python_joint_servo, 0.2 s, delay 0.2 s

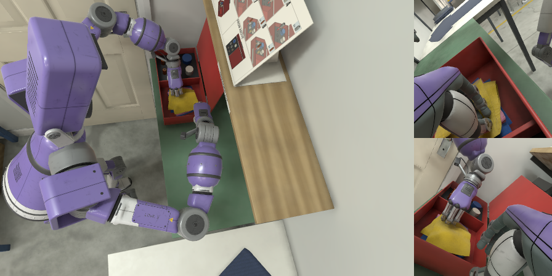R joints 96 42 -73 105 83 -46 -10, 515 -2 163, 10 22 -97, 37 90 24, 29, tips 15 25 124, 21 69 125, 4 68 125, -13 69 122. L joints 117 48 -121 76 -37 58 78, 498 218 36, 2 -3 -100, 24 97 -2, 2, tips 16 -41 123, 21 -57 125, 4 -58 125, -13 -55 121. Torso joints 421. Base. Camera 259 -389 1113, 24 28 -93, 89 -43 11
right.servo_j([1.667, 0.724, -1.266, 1.832, 1.452, -0.811, -0.182])
right.gripper.move(0.029)
right.move_thumb(0.015, 0.025, 0.124)
right.move_index(0.021, 0.069, 0.125)
right.move_middle(0.004, 0.068, 0.125)
right.move_ring(-0.013, 0.069, 0.122)
left.servo_j([2.045, 0.831, -2.120, 1.331, -0.642, 1.013, 1.358])
left.gripper.move(0.002)
left.move_thumb(0.016, -0.041, 0.123)
left.move_index(0.021, -0.057, 0.125)
left.move_middle(0.004, -0.058, 0.125)
left.move_ring(-0.013, -0.055, 0.121)
torso.move(0.421)
base.move(0.000, 0.000, 0.000)

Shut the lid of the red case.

right.move_index(0.021, 0.068, 0.125)
right.move_middle(0.004, 0.069, 0.125)
right.move_ring(-0.012, 0.069, 0.122)
left.servo_j([2.052, 0.835, -2.121, 1.340, -0.645, 1.014, 1.364])
left.gripper.move(0.007)
left.move_thumb(0.015, -0.037, 0.124)
left.move_index(0.021, -0.059, 0.125)
left.move_ring(-0.013, -0.054, 0.121)
